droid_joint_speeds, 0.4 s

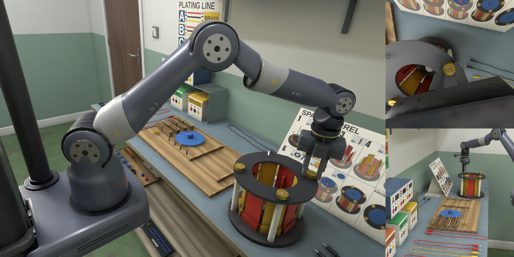R joints 33 56 50 0 74 -60, 562 -328 188, 0 0 -100, 46 -89 0, 27. Torso joints 569. Base. Camera -73 -557 605, 56 70 -45, 79 -61 4

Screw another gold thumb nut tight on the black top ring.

[0.00, 0.00, 0.01, -0.01, -0.01, 1.83, 1.00, 0.000, 0.000, 0.000, 0.000]
